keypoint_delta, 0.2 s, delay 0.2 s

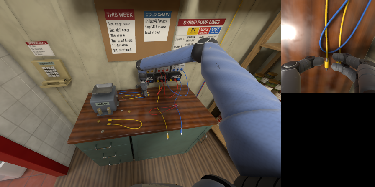R 47 676 770, 11 99 11, -21 -8 97, 21, tips 0 -23 159, 15 21 160, -15 21 160. Base. Camera 1602, 0 66 76, 100 0 0

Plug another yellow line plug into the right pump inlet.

R508506502502500495499500504t500500500i500500500m500500500 B500500500
